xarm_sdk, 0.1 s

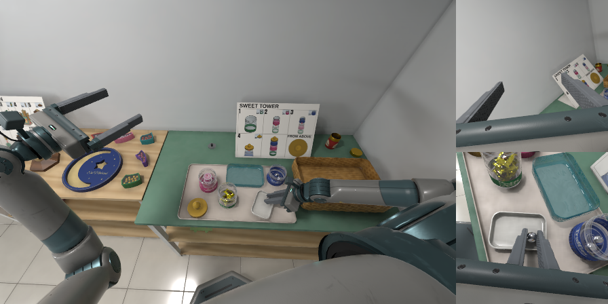R 406 -336 828, 44 37 -82, 64 -77 0, 21. L 623 103 1296, 59 -80 -7, -79 -56 -24, 128. Camera 127 -30 1581, 61 -23 -75, -36 -93 0
right.set_servo_cartesian([406.0, -336.2, 827.9, -179.8, -35.0, 39.6])
right.set_gripper_position(136)
left.set_servo_cartesian([622.9, 103.3, 1296.0, -107.0, -75.6, -127.2])
left.set_gripper_position(850)

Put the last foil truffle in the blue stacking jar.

right.set_servo_cartesian([416.1, -347.7, 869.1, -179.8, -32.7, 39.6])
right.set_gripper_position(105)
left.set_servo_cartesian([622.9, 103.5, 1296.1, -106.7, -75.6, -127.5])
